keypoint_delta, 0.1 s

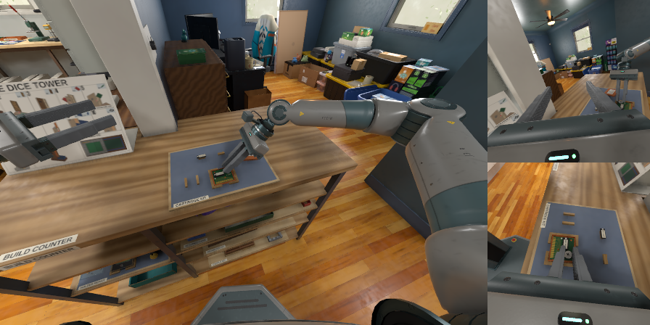R -61 431 397, -65 74 -18, -26 0 96, 18. L -362 204 369, 56 7 82, 81 12 -57, 88. Camera 470, 0 72 70, 100 0 0

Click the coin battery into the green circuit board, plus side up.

R500504500498500509502500492 L500500500
